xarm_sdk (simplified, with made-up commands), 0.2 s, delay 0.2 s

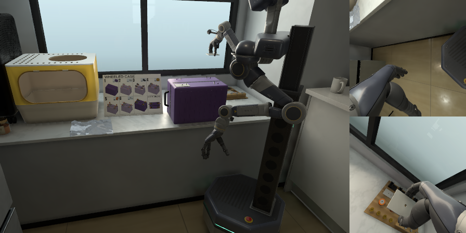R 514 -475 1078, 2 -1 -100, 72 -69 2, 55, tips 16 10 124, 24 81 126, 7 80 126, -10 43 56, -22 41 51. L 128 305 705, -44 26 -86, -90 -4 44, 96, tips 15 12 123, 21 -106 124, 4 -106 125, -13 -107 122, -28 -104 102. Base. Camera -208 1329 1392, 46 -79 -41, -86 -51 3
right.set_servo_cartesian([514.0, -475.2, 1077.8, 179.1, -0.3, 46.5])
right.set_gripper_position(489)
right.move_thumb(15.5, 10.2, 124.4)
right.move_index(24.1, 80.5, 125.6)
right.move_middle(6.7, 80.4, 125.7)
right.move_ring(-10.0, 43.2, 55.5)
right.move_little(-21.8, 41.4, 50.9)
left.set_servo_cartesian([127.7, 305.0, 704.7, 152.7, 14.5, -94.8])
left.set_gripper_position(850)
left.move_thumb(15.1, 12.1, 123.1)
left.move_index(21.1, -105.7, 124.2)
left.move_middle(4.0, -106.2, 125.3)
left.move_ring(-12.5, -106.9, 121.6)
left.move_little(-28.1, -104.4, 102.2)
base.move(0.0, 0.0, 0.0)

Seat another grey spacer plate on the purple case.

right.set_servo_cartesian([502.5, -366.0, 1103.5, 179.3, -0.8, 46.4])
right.set_gripper_position(357)
right.move_thumb(15.9, 25.4, 123.3)
right.move_index(23.5, 73.3, 125.1)
right.move_middle(6.3, 72.1, 123.9)
right.move_ring(-10.2, 43.5, 55.3)
right.move_little(-21.2, 41.0, 51.8)
left.set_servo_cartesian([127.3, 305.0, 704.9, 152.8, 14.5, -94.8])
base.move(-0.1, 0.0, 0.0)
